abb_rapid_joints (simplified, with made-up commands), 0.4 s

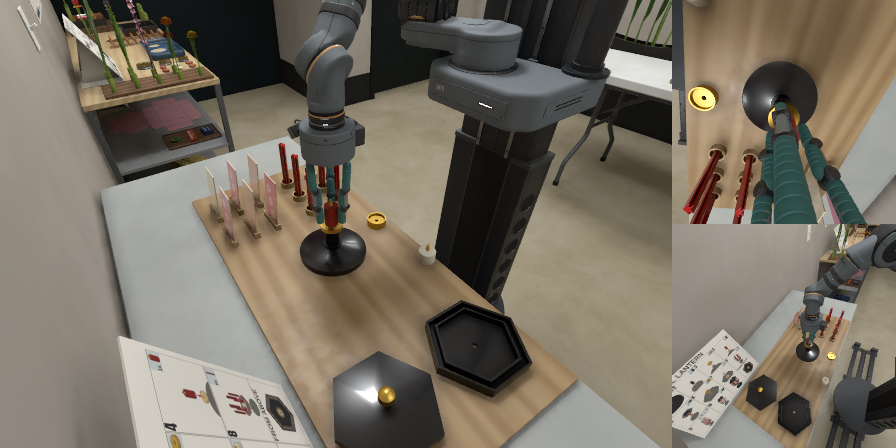R joints 71 -97 55 84 -12 47 -134, 504 47 121, 0 0 -100, 54 84 1, 36. Torso joints 837. Base. Camera 808 582 594, -39 -67 -63, -85 53 -3
MoveAbsJ [70.5,-96.9,55.0,83.9,-12.2,47.3,-133.6], v10, fine, tool0;
g_MoveTo 36.2;
Set_torso [836.5];
Set_base [0.0,0.0,0.0];

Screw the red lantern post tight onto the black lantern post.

MoveAbsJ [69.9,-96.5,55.2,83.8,-12.6,47.5,-135.4], v10, fine, tool0;
g_MoveTo 22.3;
